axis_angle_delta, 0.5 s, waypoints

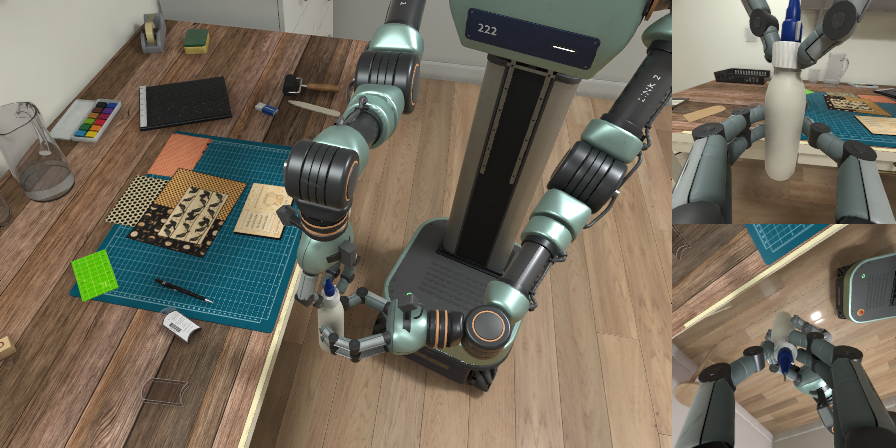R 668 -101 194, 0 1 -100, -99 15 0, 17, tips 0 -18 145, 12 13 146, -12 19 146. L 667 -92 117, 37 -93 -7, -93 -37 0, 32, tips 0 24 145, 12 -25 146, -12 -25 146. Camera 1040 124 833, -58 -33 -75, -49 87 0

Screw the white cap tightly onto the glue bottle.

right position: -0.3 0.0 -0.2; rotation: 0.01 0.04 -1.00 40.1; gripper: 0.3; thumb: 0.0 1.5 -0.6; index: 0.0 -0.3 -0.1; middle: 0.0 -1.9 -0.7
left position: 0.0 0.1 0.1; rotation: 0.37 0.73 0.58 0.4; gripper: 1.8; thumb: 0.0 -3.3 -1.6; index: 0.0 2.8 -1.1; middle: 0.0 2.9 -1.1
